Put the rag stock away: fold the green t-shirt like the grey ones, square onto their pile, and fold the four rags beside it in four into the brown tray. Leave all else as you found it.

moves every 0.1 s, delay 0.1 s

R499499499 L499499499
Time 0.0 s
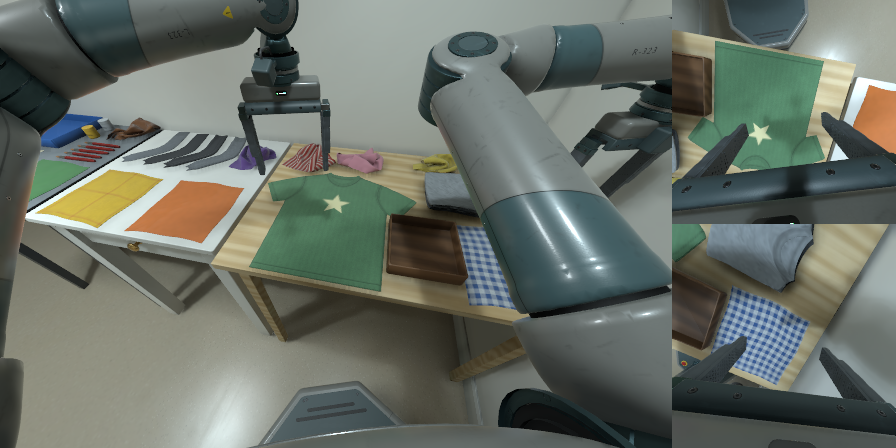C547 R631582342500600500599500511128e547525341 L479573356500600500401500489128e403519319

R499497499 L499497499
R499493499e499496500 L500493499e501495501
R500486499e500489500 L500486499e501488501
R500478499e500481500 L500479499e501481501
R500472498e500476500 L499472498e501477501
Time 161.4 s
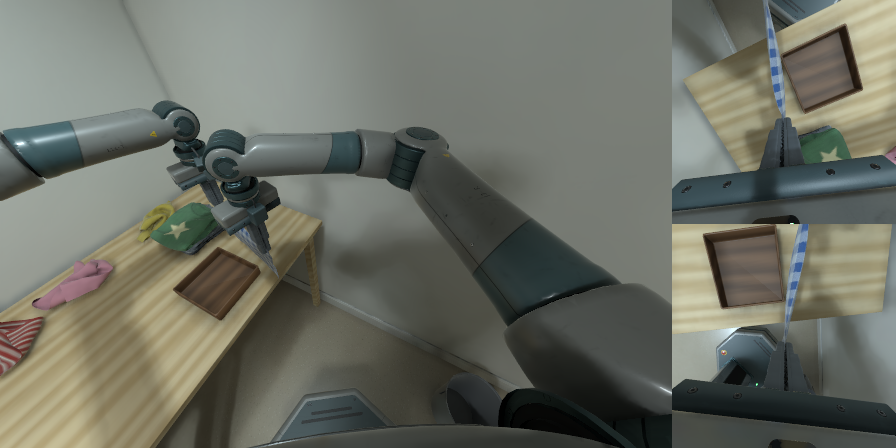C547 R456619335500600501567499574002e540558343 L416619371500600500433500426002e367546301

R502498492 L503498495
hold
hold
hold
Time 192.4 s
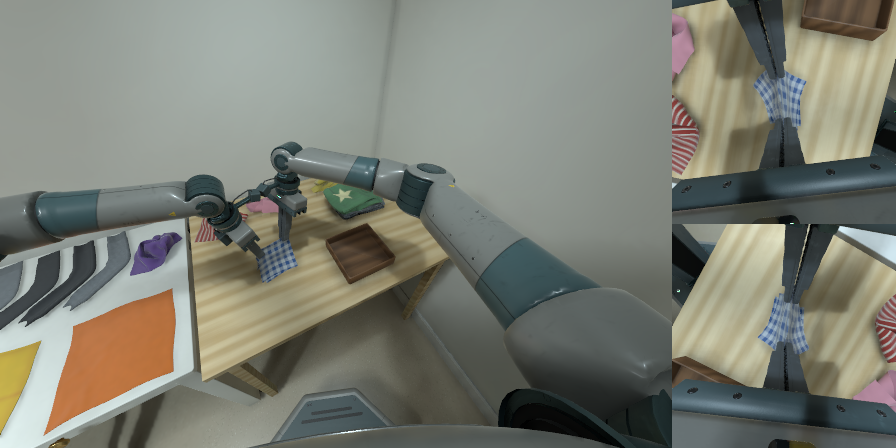C547 R460641364483597482427500569002e550576342 L445640348514598515572500431003e362562296

R514472498502503499500 L512472499
R519476498501503499500 L517477498500503500500
R526479497501504499500 L523479498500504500500
R533481496501504499500 L530481497500505500500
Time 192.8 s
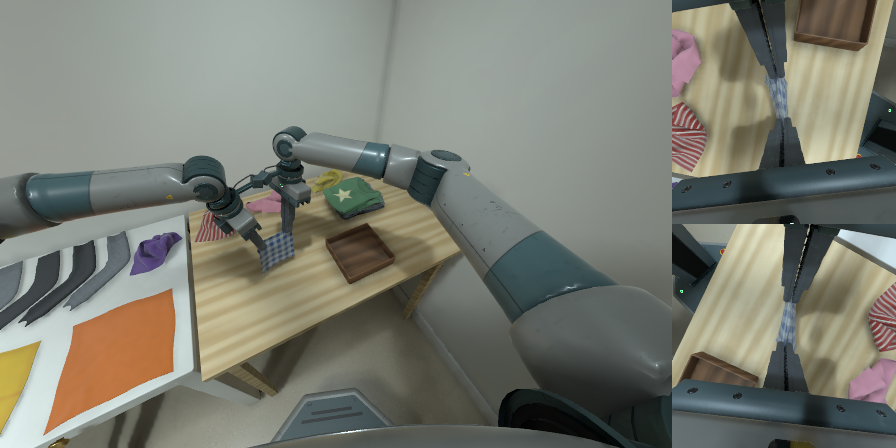C547 R465631364483597484430499571002e555570344 L449631348514598515571500429003e364557299

R539483495501505499500 L535482497500505501500
R543485494501505499500 L540484497500505501500
R546486493500506499500 L542485497500506500500
R548488493500506499500e544493496 L544488496500506500500
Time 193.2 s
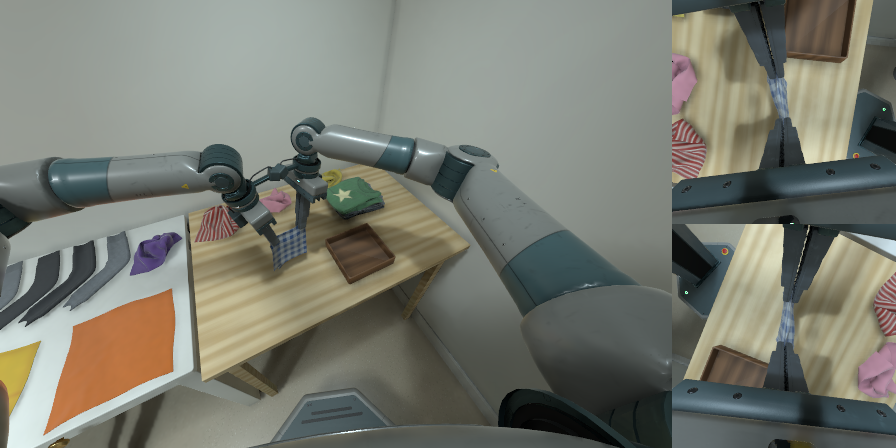C547 R477626363483598487434498575002e567567344 L460625348514598514566501425003e371554306

R548490493500506499500 L544490495500506500500
R546493492500505498500 L542494495500506500500
R544497492499505498500 L540496495499506500500e532498521
R543498492499505498500 L539498495499506499500e531497519
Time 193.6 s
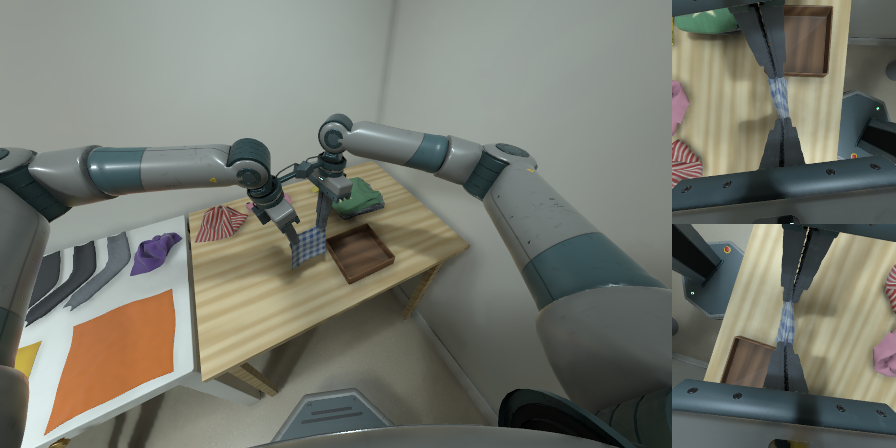C547 R492623360483598488439499579002e583566342 L475623346515598513561501421003e381553314

R542499492499505498500 L539498495499505499500e530500518
R542499492499505498500 L539499495499505499500e531501517
R542500491499505497500 L539499494499505499500
R542501491499505497500 L539500494499505499500
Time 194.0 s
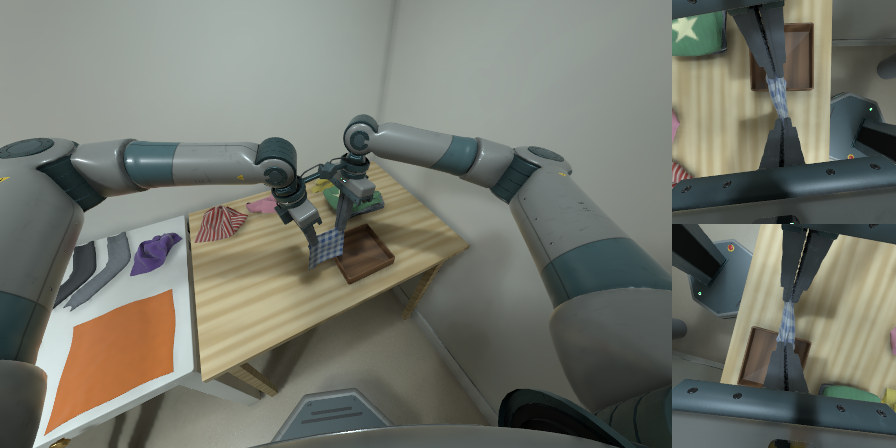C547 R506623358484598488444501583002e596565339 L488623345517598510556499417003e392552320

R542501491498504497500 L539500494499505499500
R542501491498504497500 L539501494498505499500
R541501490498504497500 L539501493498505498500
R540501490498504497500 L538501493497505498500
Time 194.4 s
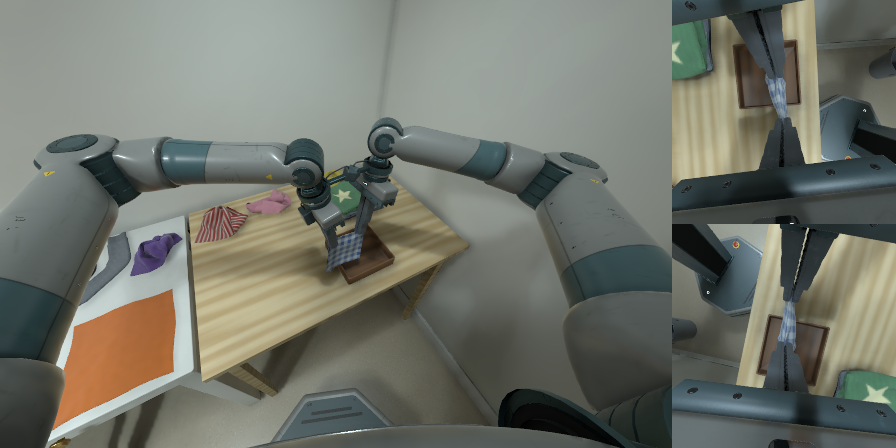C547 R521624355486598487448504586002e607566334 L501623343518598507551497414003e404553325

R539501490498504497500 L537501493497504498500
R537502491497503497500 L534502494497504498500
R533504492497503497500 L531504494497504497500
R527506494496502497500 L525507495496503497500
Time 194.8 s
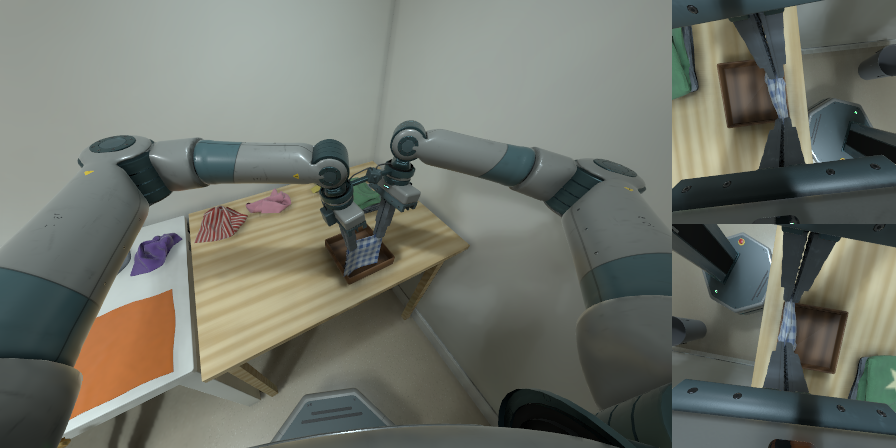C547 R534624352488598485452507588002e618566328 L514624341521598503546493412003e415555329

R521509495496502497500 L520509496496502497500
R515508496 L514509497497501498500
R510507497498500498500 L509507498498501498500
R506503498499500499500
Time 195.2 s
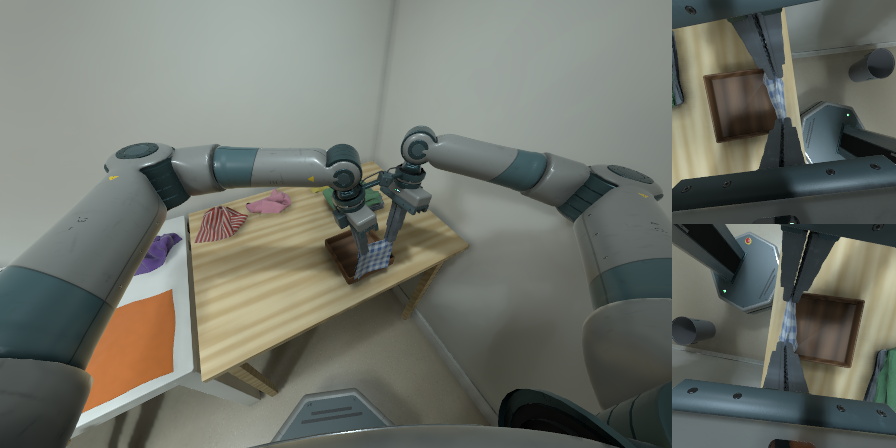C547 R541627351490598481454512588002e622567324 L521627340523597498544488411003e421559330

R502501498e500497501
Re499497501 Le500500501
hold
hold
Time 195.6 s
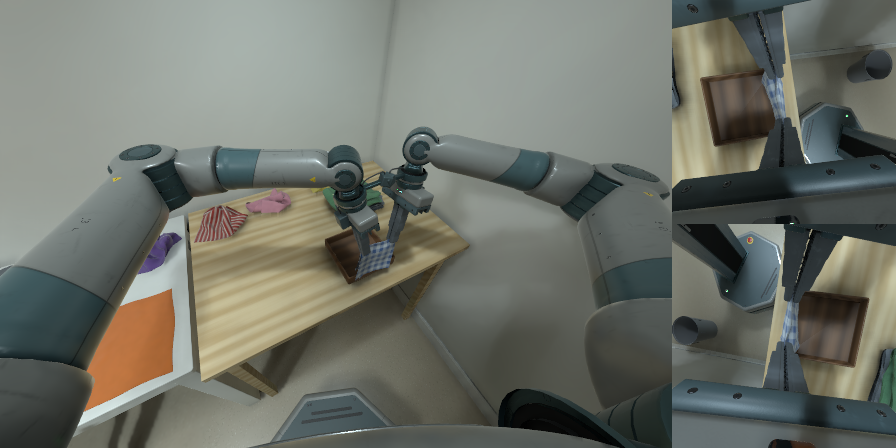C547 R542628350491598480454513588002e623565324 L522627340524597497543487411003e421560330

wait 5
L499499498
R501499496 L500499495499500500500
R502500493499500499500 L501500492
R504502488 L503502488498501500500
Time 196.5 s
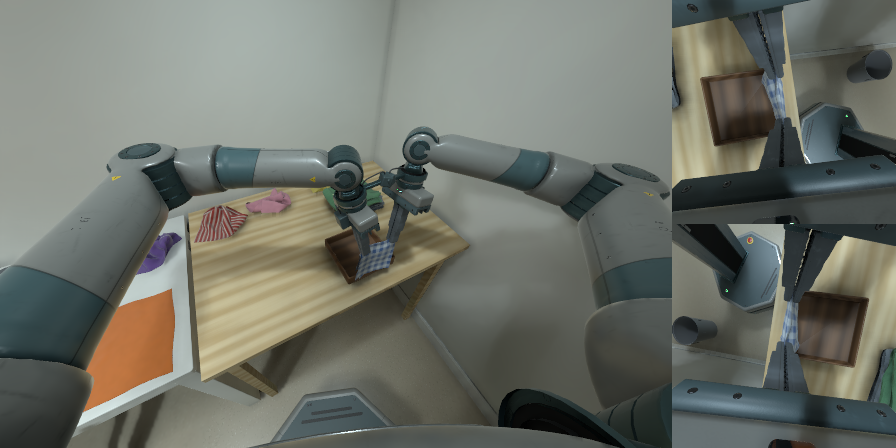C547 R542628350491598480454513588002e623565324 L522628340524597497543486411003e421559330

R505503485498500499500 L504504486498501499500
R504507486497500498500 L503507487497501498500
R502510491496500498500 L502510491497501498500
R498514499496500497500 L498514499496501498500
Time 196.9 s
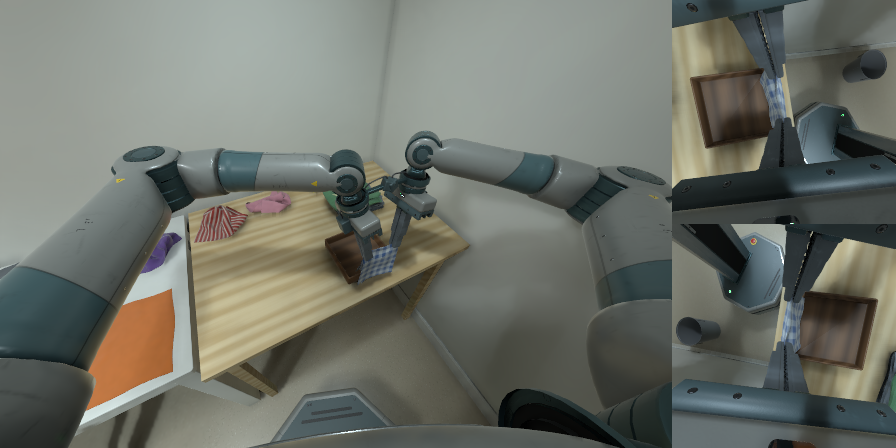C547 R544629346491597479455515588002e625566323 L523629336525597495543484411003e422561330

R495515507496500497500 L494515507496501498500
R491512514497499498500 L490513514496500498500
R489507519497499498500 L488508519497500498500
R488504522 L487504521
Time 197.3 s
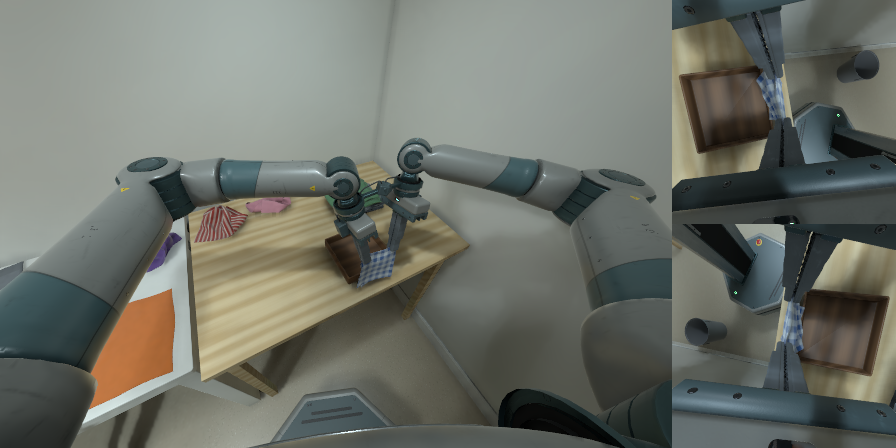C547 R543634348494596473455521587002e621569325 L522634338527596490541479411003e420566330

R487502524499500499500 L487502523499500499500
R487502524 L487502524
R487503523500500499500 L487503523499500500500
R488506522500500499500 L487506522499500500500
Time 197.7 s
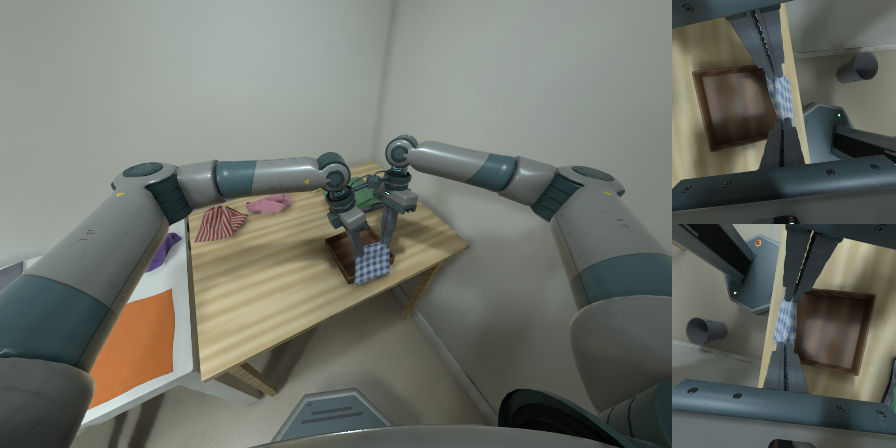C547 R539635356495595471454524586002e614570330 L519636346529595488541476412003e418568329

R488509521499500499500 L487508521499500499500
R489512521 L488511520499500499500
R489514520 L489513520
R490515519500500499500e476503510 L489515519
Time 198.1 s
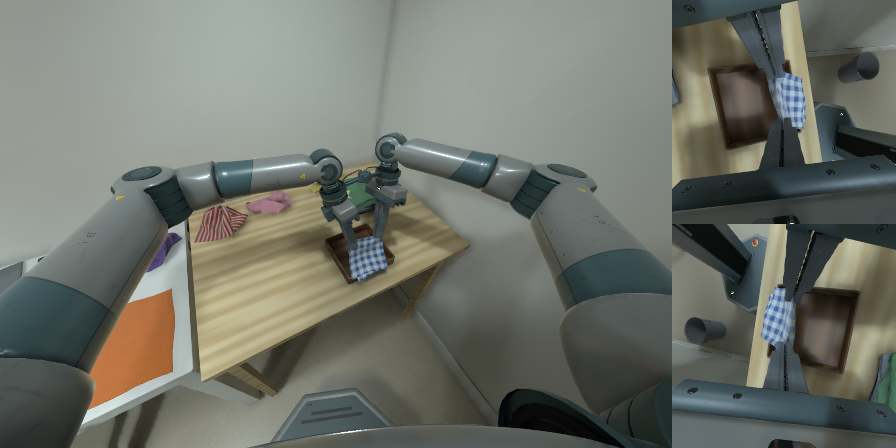C547 R535638364496595469455526585002e606571333 L515638353530595486541474412003e417570328

R490516518e476505509 L489516518
R490516517e477505508 L490517517
R490517517 L490518516
R491519516502500500500 L490519516
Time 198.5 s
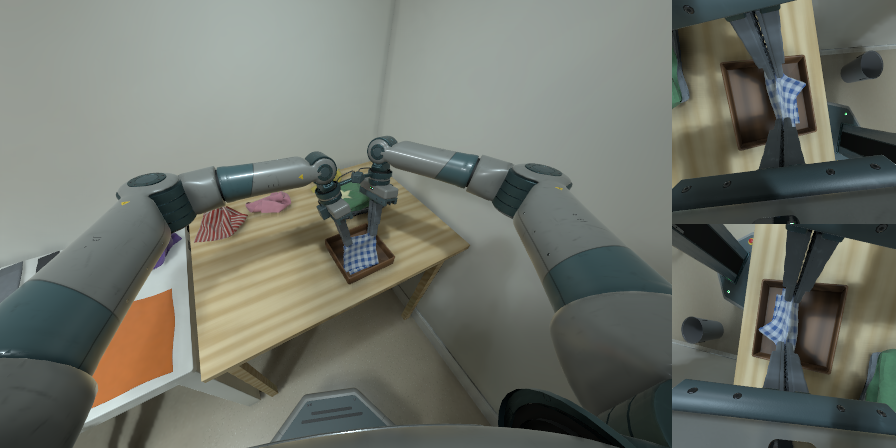C547 R531644370496595468455526585002e599573336 L511644360530594486541474413003e417573328

R491520515 L491519515501500501500
R492520514502500500500 L491520515
R492520514502500500500 L492520514502500501500
R493520513503500501500 L492520512502500501500
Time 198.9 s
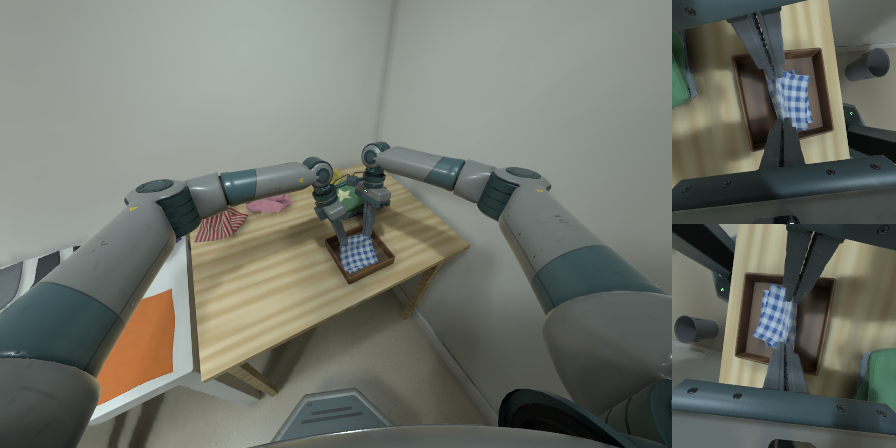C547 R529651376496595469455526585002e593576338 L508651366529595486541475412003e419576327

R493519511503501501500 L493519511503500501500
R495517509503501501500 L494517509
R496513507 L495514507503500501500
R497510505502500500500 L496510504
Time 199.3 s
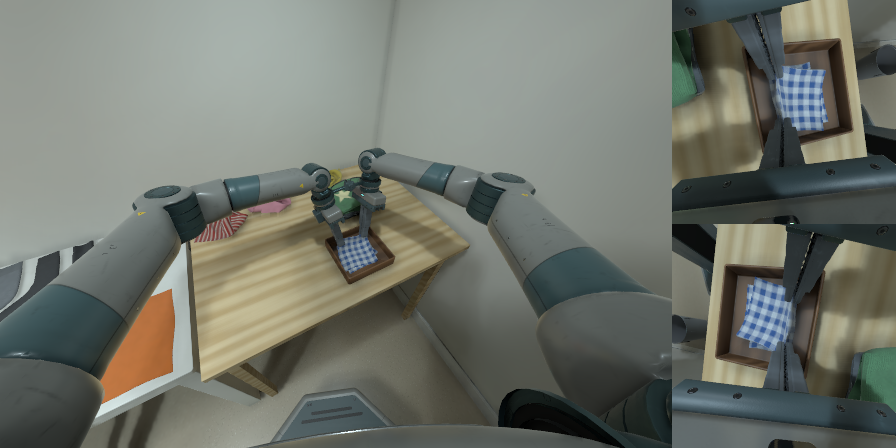C547 R526658380495596472455523586002e588580338 L506658370528595488541477412003e420579327

R498507503 L497507502
hold
R500501499501500500500
R500499499
